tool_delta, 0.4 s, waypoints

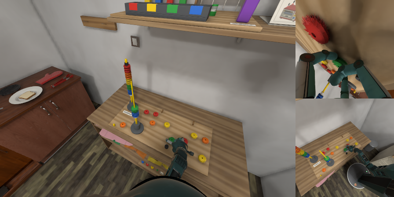R 190 819 354, -15 78 61, -82 25 -51, 48, tips 0 -30 141, -19 -11 99, -39 23 153. Base. Head 23 45. Camera 831, 0 70 71, 100 0 0

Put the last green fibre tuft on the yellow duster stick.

R371493415481495479485t500504498i500500500m506497500 B500500500
